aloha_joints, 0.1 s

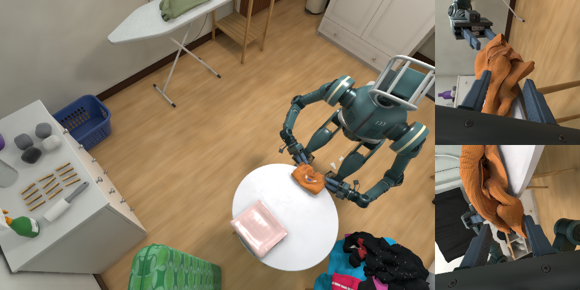R joints -2 32 -13 112 91 -64 -157, 373 -90 730, 16 92 -36, -7 -35 -93, 46. L joints -2 21 -6 108 89 -76 12, 372 83 726, 11 -95 -30, 6 30 -95, 47. Torso joints 261. Base. Camera 1215 -14 2134, -34 -33 -88, -73 68 2
[-0.043, 0.360, -0.111, 1.879, 1.559, -1.332, 0.210, 0.42, -0.034, 0.550, -0.235, 1.952, 1.597, -1.125, -2.732, 0.42, 0.261, 0.000, 0.000, 0.000]

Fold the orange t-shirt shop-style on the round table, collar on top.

[-0.058, 0.394, -0.069, 1.883, 1.602, -1.357, 0.197, 0.45, -0.055, 0.585, -0.188, 1.950, 1.649, -1.148, -2.760, 0.45, 0.261, 0.000, 0.000, 0.000]
